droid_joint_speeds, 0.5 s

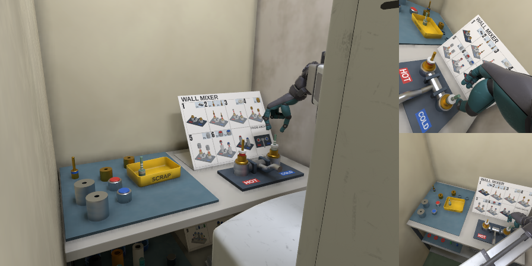R joints 37 91 162 35 -78 -72, 649 -312 170, 0 1 -100, 85 53 0, 35, tips 15 23 122, 23 73 123, 6 73 123, -9 31 78, -18 32 70. Torso joints 699. Base. Camera -147 353 433, 88 -39 -28, -40 -92 2

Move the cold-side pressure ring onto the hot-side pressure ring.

[0.00, -0.01, 0.003, 0.00, 0.01, -0.01, 0.62, 0.000, 0.000, 0.000, 0.000, 0.000, 0.000, 0.000, 0.000, 0.000, 0.000, 0.000, 0.000, 0.000, 0.000, 0.000, 0.000, 0.000, 0.000, 0.000]
